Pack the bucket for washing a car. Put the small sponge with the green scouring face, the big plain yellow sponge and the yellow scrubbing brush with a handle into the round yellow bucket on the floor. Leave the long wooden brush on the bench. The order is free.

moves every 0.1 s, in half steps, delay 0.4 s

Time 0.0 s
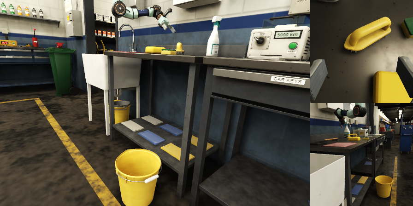C516 R528455602549567445433489427096e429423605

hold
R498500499500502502500
R493502498500506508500
R488506493503514514500
R481508488506522517500
R471510485511526518500
R464512480518526514500
R464514478524526506500
R466514480529524499500
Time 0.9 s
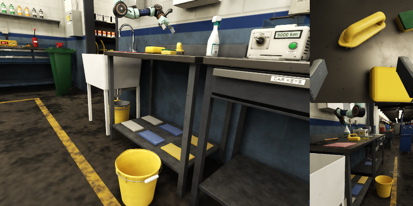C516 R526456601540571442428485432096e431423606

R471512483529522493500
R473510482528520489500
R473510484530520486500
R473510484527520485500
R473510484527522485500
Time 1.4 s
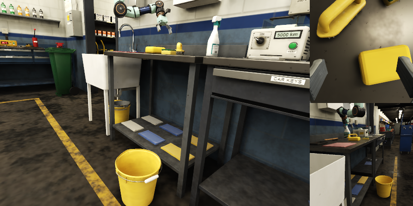C516 R517460595523585452415493448096e431423606

R475510484527522485500
R475510484525522485500
R473510482526522487500
R473508482526522489500
R473510482526524489500
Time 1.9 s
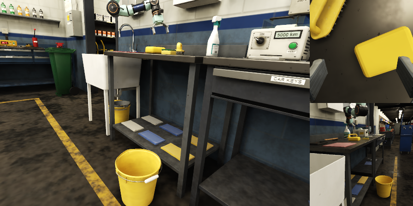C516 R510463591527592471407517467096e420423606

R471510485525526492500
R471510485525526494500
R471510483525526494500
R470510481526526496500
R471508483524526498500
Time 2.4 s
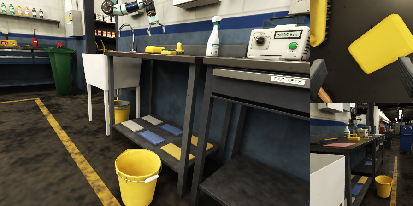C516 R503465586533594489406532495096e411421611

R471508483525528500500
R469510483525528502500
R470510481526528504500
R470508481524526506500
R472508480524526506500
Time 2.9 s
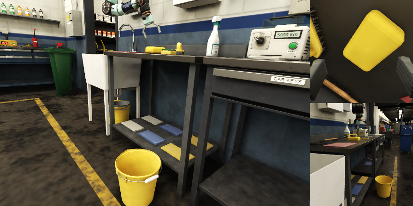C516 R495468581536593503410534527096e410419620

R472508478524526506500
R467508477525526508500
R465508476521524509500
R464508474519522512500
R469508477515518511500
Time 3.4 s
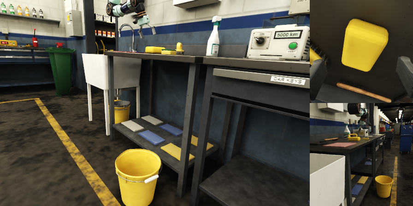C516 R487470576535592517420520556096e416420624

R479504481509512510500
R487504491504506507500
R497500495501502504500
hold
R500500500
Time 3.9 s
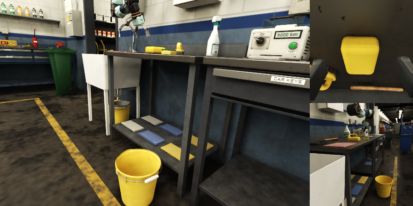C516 R478472569532591527432503574096e424422622

hold
R507502504
R519506512
R536516526
R554526540
R561538544501502498500
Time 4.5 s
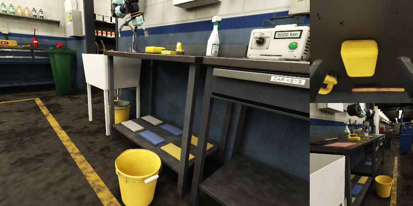C516 R477472568531591527434500575096e425422621

R555548540
R543550532
R532548527
R522542521
R519536516
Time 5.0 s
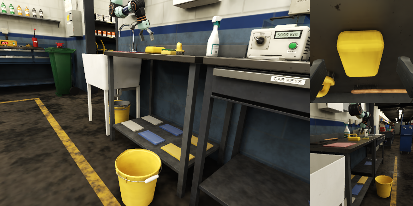C516 R488478576530591527434499575096e421422619

R515526511
R510516506
R505510503
R500504502
hold
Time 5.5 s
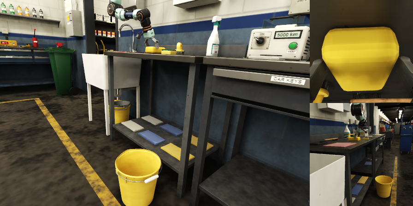C516 R496491584531591528434499575096e421422616

hold
R500500500500500500466
hold
hold
hold
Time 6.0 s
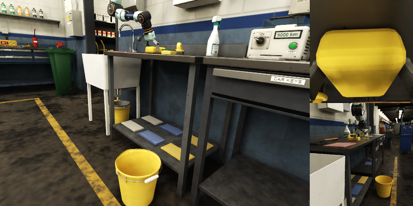C516 R498493585531591527434500575096e421422615

hold
hold
hold
hold
R500492498500500500490
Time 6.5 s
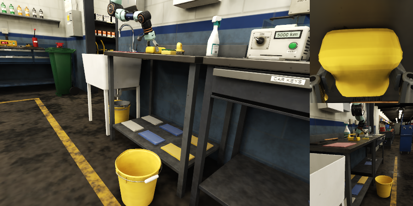C516 R498493584531591527434500575065e421422615

R499480496500500500490
R498462492500500500490
R497446488500500500490
R497444488
R499450490
R500462494502500500500
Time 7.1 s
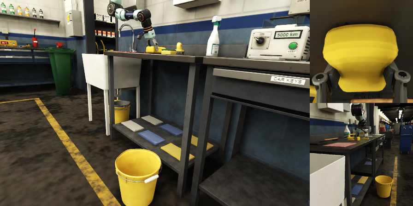C516 R497490584531591527434500575055e421422615

R499478496
R500490498
R501498498500500500490
R500500500500500500490
R500500500500500500505
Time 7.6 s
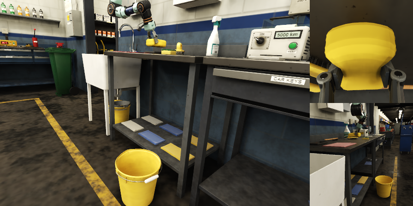C516 R497477581532591527435500576048e421422616

R500500500500500500507
hold
hold
hold
B501498500
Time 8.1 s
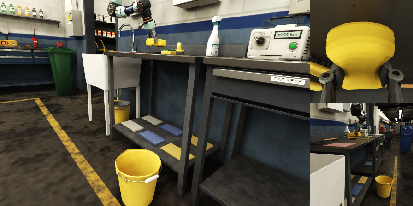C516 R497476581532591527435500576049e421422616

B502491500
B505482500
B508472500
B510463500
B512455500
B514449500
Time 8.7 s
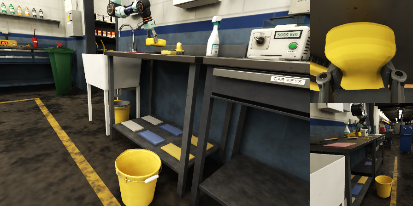C516 R496476579532591528435500576050e420422615

B516444501
B517439501
B517436500
B518435500
B518436500
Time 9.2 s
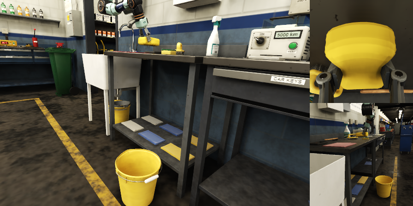C516 R482476559532591527435500576049e408422596

B517438500
B516440500
B515445501
B514450501
B512457500
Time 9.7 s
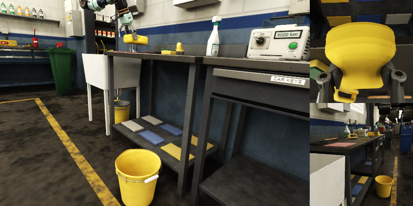C516 R462476529532591527434500576049e388422566

B509466500
B507474500
B505483500
hold
hold
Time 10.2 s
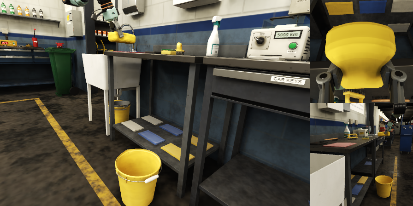C516 R446476505532591528434500575049e371422541

hold
hold
hold
R514510498497498497500
R530520496494496493500
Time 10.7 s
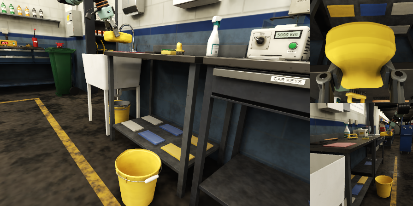C516 R443476500532591528434500575049e367422534

R542528493489488488500
R549536490482480488500
R548536486478478487500
R543532481476476488500
R536532478475474490500
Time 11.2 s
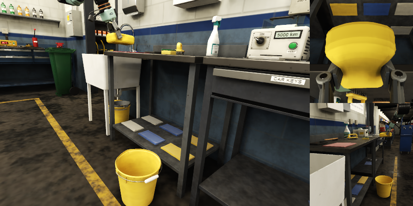C516 R447479499534590526432505573049e368423533

R535534475473474492500
R532534473474476494500
R530532472474476494500
R529534470472474495500
R526536471472474497500
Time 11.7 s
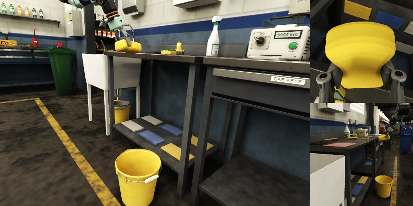C516 R459489495539591515419526553049e373423528

R525538469473474499500
R525538469473476501500
R522538472473476501500
R520540472474474503500
R518540473474474503500
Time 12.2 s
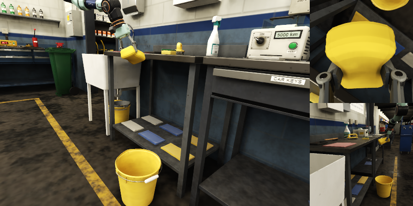C516 R467499487540591503411539524049e380423523

R518542475474474503500
R513546478474476503500
R513548480474476503500
R512554482476478502500
R511558485479482499500
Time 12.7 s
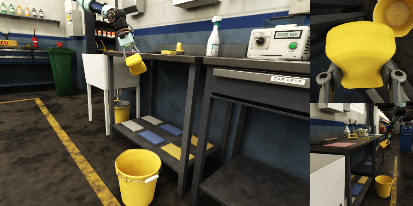C516 R473510479540591490408539492049e390422518

R504548491484490496500
R501532498493496496500
R498516500497498497500
hold
hold
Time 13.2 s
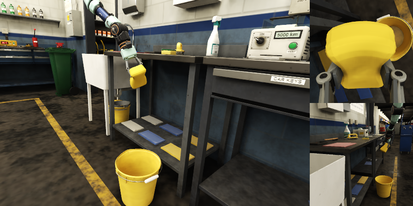C516 R477525474543588479412534466049e404418511

hold
hold
hold
R500504500e504502499
R500510500e504508499
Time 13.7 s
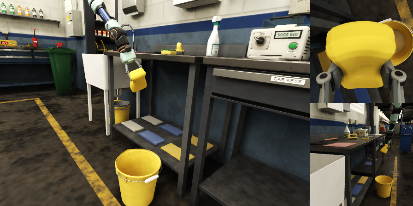C516 R477528474545586477414536464049e411415508

R502516500e502516500
R500522500e500524500
R500528500e498530500
R500536500e498536500
R500542500e507536496
R500546500e537520482
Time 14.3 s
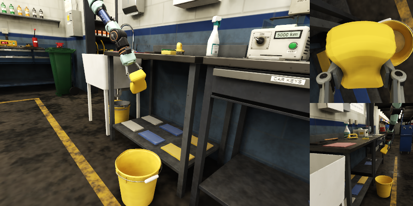C516 R477531474545586477414536464049e412417507

R502550500e533522483
R504550499e511536495
R498552500e500544500
R501550498e500544500
R503550497e500542500
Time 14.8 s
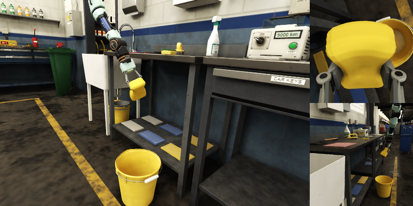C516 R477541474545586477414536464049e415424506

R504548499e500542500
R504552499e500544502
R504552499e500544500
R502552500e500544500
R503550497e498544500
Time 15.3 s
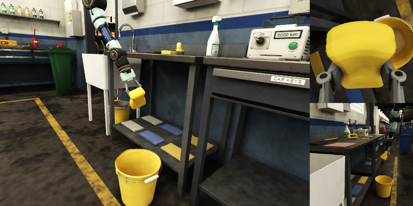C516 R476554474545586477414536464049e417436505

R503550497e498544500
R504550499e500544500
R504550499e500544500
R504550499e500544500
R501552498e500544500
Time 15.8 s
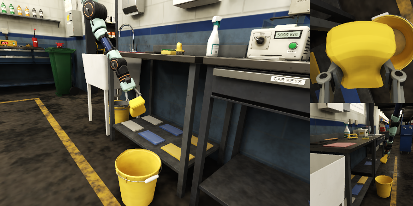C516 R477566474545586477414536464049e417448505

R502552500e500544500
R503548497e500544500
R504548499e500544500
R502550500e500542500
R502550500e500544500
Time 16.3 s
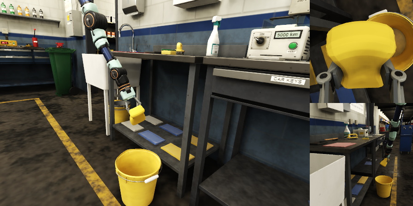C516 R477579475545586477414536464049e417461505

R501548498e500544500
R503552497e498544500
R502550500e498544500
R502550500e500544500
R504550499e500544500
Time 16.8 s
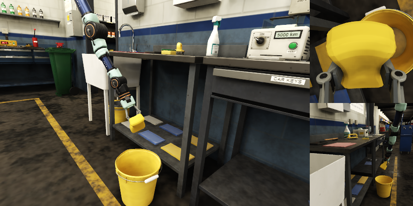C516 R477592474545586477414536464049e417473505

R503550497e500544500
R502552500e500544500
R502548500e500542500
R504550499e500544500
R503550497e498544500
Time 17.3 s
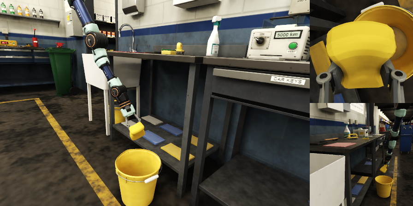C516 R477604474545586477414536464049e417486505

R501550498e498544500
R502546500e500542500
R502542500e493548504
R502534500e460564521
R498524500e466550519
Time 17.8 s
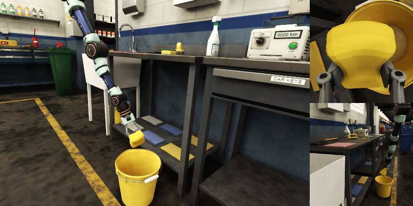C516 R477617474545586477414536464049e417499505

R496516501e491524506
R504508499e502508500
Re502504500
hold
R498502500
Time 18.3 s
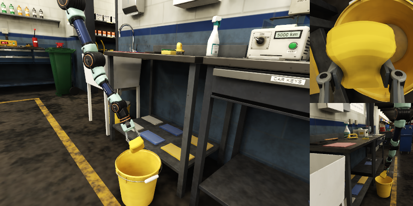C516 R476626475545587477413535464049e412512507

hold
hold
hold
Re495506503
R500508500e495514503
